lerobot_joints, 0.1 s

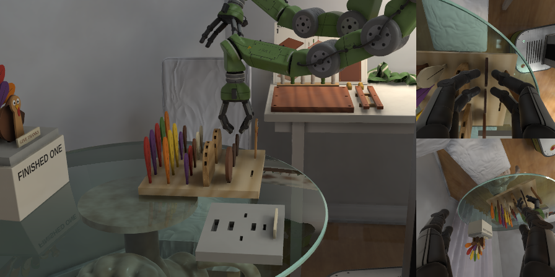R joints 44 15 63 45 104 -154 -93, 540 -440 330, 40 39 -83, -69 72 0, 126, tips 18 -74 147, 18 74 147, -18 74 147, -18 -74 147. L joints -38 34 18 45 40 -124 69, 519 -136 109, 0 6 -100, -98 20 1, 18, tips 18 17 147, 18 -17 147, -18 -17 147, -18 17 146. Torso joints 731. Base. Camera 687 1546 651, -4 -95 -32, -100 6 -3
{"right_j1.pos": 43.6, "right_j2.pos": 14.6, "right_j3.pos": 63.0, "right_j4.pos": 45.2, "right_j5.pos": 103.9, "right_j6.pos": -154.3, "right_j7.pos": -92.7, "right_grip.pos": 100, "right_thumb_x.pos": 18.4, "right_thumb_y.pos": -73.9, "right_thumb_z.pos": 146.7, "right_index_x.pos": 18.4, "right_index_y.pos": 73.7, "right_index_z.pos": 146.7, "right_middle_x.pos": -18.4, "right_middle_y.pos": 73.7, "right_middle_z.pos": 146.7, "right_ring_x.pos": -18.4, "right_ring_y.pos": -73.7, "right_ring_z.pos": 146.7, "left_j1.pos": -38.4, "left_j2.pos": 34.0, "left_j3.pos": 18.4, "left_j4.pos": 45.4, "left_j5.pos": 40.4, "left_j6.pos": -123.7, "left_j7.pos": 69.4, "left_grip.pos": 14, "left_thumb_x.pos": 18.4, "left_thumb_y.pos": 17.3, "left_thumb_z.pos": 146.7, "left_index_x.pos": 18.4, "left_index_y.pos": -16.9, "left_index_z.pos": 146.7, "left_middle_x.pos": -18.4, "left_middle_y.pos": -17.0, "left_middle_z.pos": 146.5, "left_ring_x.pos": -18.4, "left_ring_y.pos": 17.0, "left_ring_z.pos": 146.0, "t1.pos": 731.2, "forward.pos": 0.0, "left.pos": 0.0, "turn_left.pos": 0.0}

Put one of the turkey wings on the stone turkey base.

{"right_j1.pos": 43.6, "right_j2.pos": 14.6, "right_j3.pos": 63.0, "right_j4.pos": 45.2, "right_j5.pos": 103.9, "right_j6.pos": -154.3, "right_j7.pos": -92.7, "right_grip.pos": 100, "right_thumb_x.pos": 18.4, "right_thumb_y.pos": -73.8, "right_thumb_z.pos": 146.7, "right_index_x.pos": 18.4, "right_index_y.pos": 73.6, "right_index_z.pos": 146.7, "right_middle_x.pos": -18.4, "right_middle_y.pos": 73.6, "right_middle_z.pos": 146.7, "right_ring_x.pos": -18.4, "right_ring_y.pos": -73.6, "right_ring_z.pos": 146.7, "left_j1.pos": -38.3, "left_j2.pos": 33.5, "left_j3.pos": 18.7, "left_j4.pos": 45.8, "left_j5.pos": 40.6, "left_j6.pos": -124.0, "left_j7.pos": 69.4, "left_grip.pos": 15, "left_thumb_x.pos": 18.4, "left_thumb_y.pos": 17.4, "left_thumb_z.pos": 146.7, "left_index_x.pos": 18.4, "left_index_y.pos": -17.8, "left_index_z.pos": 146.7, "left_middle_x.pos": -18.4, "left_middle_y.pos": -17.1, "left_middle_z.pos": 146.5, "left_ring_x.pos": -18.4, "left_ring_y.pos": 17.8, "left_ring_z.pos": 146.0, "t1.pos": 731.2, "forward.pos": 0.0, "left.pos": 0.0, "turn_left.pos": 0.0}
